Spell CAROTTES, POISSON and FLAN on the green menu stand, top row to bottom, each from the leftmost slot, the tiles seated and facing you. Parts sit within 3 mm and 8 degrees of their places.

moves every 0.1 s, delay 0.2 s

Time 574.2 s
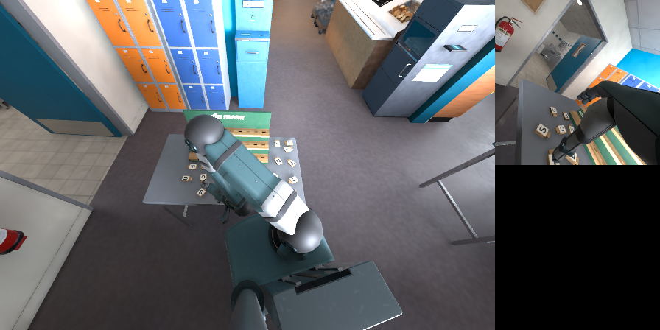C557 R455690335461588528434452558096t515488623i521606624m504606625e475574325 E485558

hold
Rt507504501i500503499m500501500
Rt537527501i501509496m500509499
Rt557557487i503525486m500522495
Rt548581466i505530479m500538483
Rt509586453i504527478m500534480
Rt485560464m500521484
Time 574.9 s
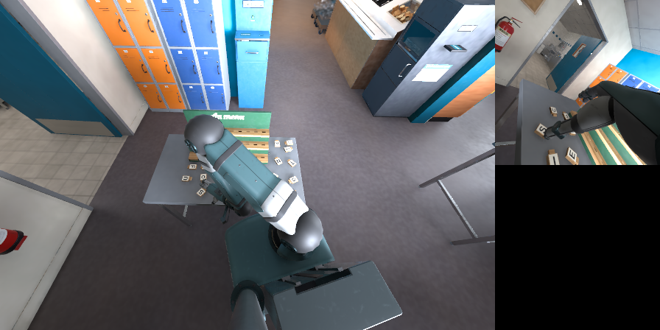C557 R455690335461588528434452558081t566527618i523622616m504624622e475574325 E485558

Ri501505495m500508492
Rt487509497i500493505m501501499
Rt498495507i498451519m500476516
Rt496483516i495413497m501419518
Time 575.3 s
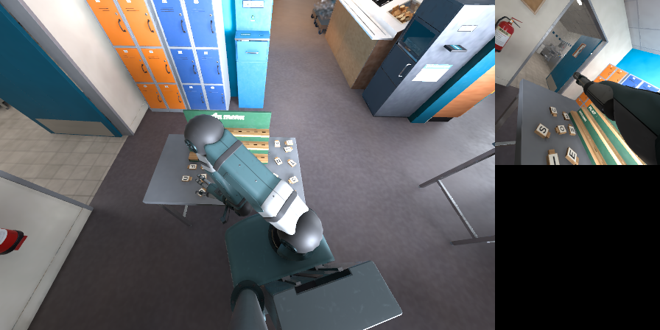C557 R455690335461588528434452558030t561600576i526639603m504652603e475574325 E485558

Rt487473521i495419457m501395478
Rt476472517i498457446m501423442
hold
Ri500499490
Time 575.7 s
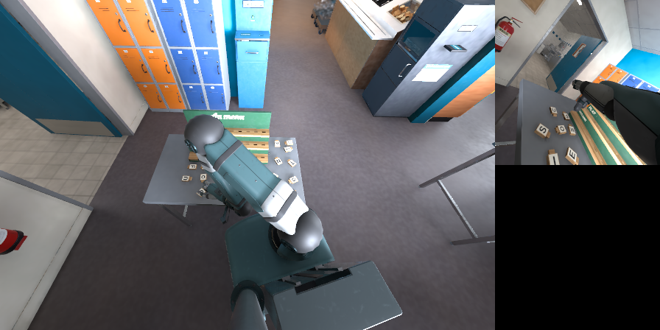C557 R455690335461588528434452558000t550580596i521544586m505551604e475574325 E485558

Rt497496501i500500495m500501493
Rt501498502i500499498m500499499
Rt516490507i500501497m500501508
Rt511491507m501501508
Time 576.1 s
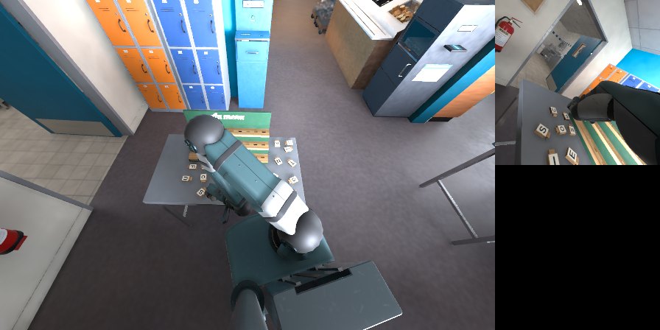C557 R455690335461588528434452558000t535567602i521541566m505540565e475574325 E485558

Rt507493505m500501508
Rt505497502m500502508
Rm500501507
Rt504499500m500500506
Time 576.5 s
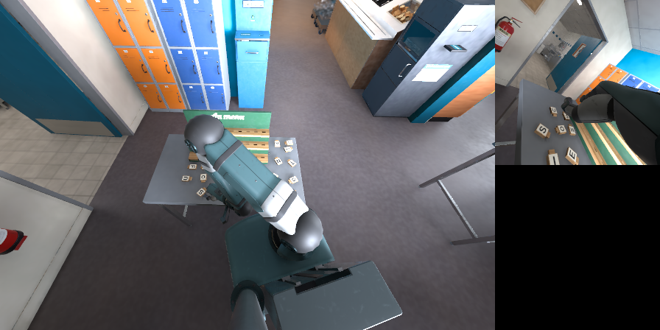C557 R455690335461588528434452558000t547557609i521542563m506540575e475574325 E485558

Rt503499500m500499504
Rt503500500m500499504
Rt503500499m500499504
Rt503500499m500499504
Rt503500499m500499504
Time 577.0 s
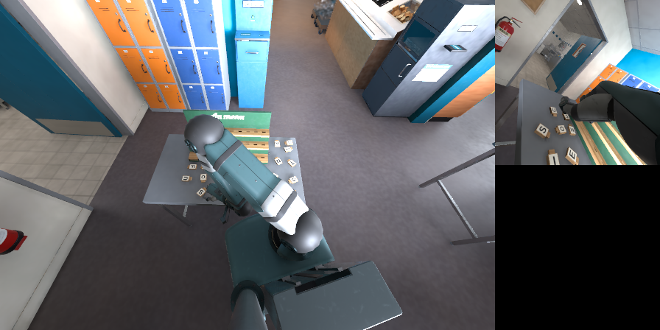C557 R455690335461588528434452558000t553556609i521542563m506540584e475574325 E485558

Rt503500499m500499504
Rt502501499m500499504
R500501504499501498500t502501498m500499504
R501503510497502495500t502501498m500500504
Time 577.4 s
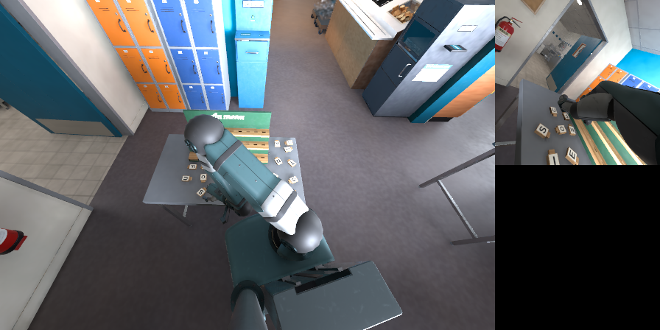C557 R455690335461588528434452558000t557556608i521542563m506539590e475574325 E485558

R506505515494503490500t502500498m500500504
R514507518491505485500t502500499m500500504
R523507519489506482500t502500499m500500504
R529507518488506481500t502501499m500500504
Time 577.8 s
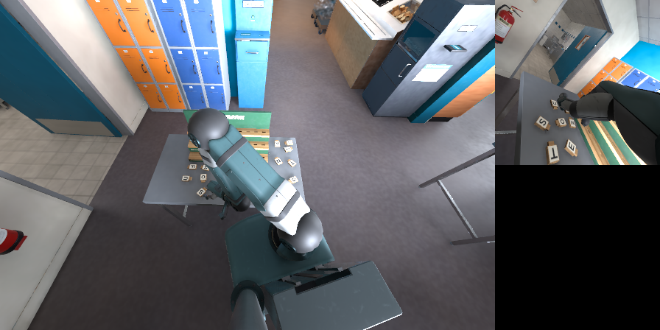C557 R458692340474594522431466564000t559557606i521542563m506538595e481566326 E485558

R534506517487507481500t502501499m500500504
R538505515485507482500t502500499m500500504
R543503512484508483500m500501504
R548501510484508484500m500501504
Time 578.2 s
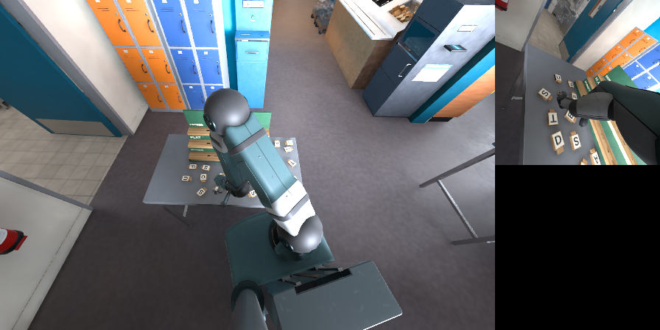C557 R472695346500600505433497574000t562558604i521542563m506538601e493555327 E485558

R551500508484509485500m500501504
R554499505483509487500m500501504
R557498501483510488500m499501504
R559496499484512491500m499501504
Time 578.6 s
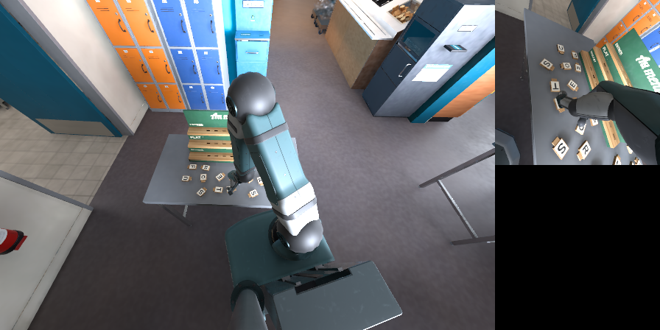C557 R493696348520596480445528579000t563557604i521542563m506540606e506549329 E485558

R561495496485513493500m500501504
R562493493486514495500
R561492489487516496500
R561491486488517498500
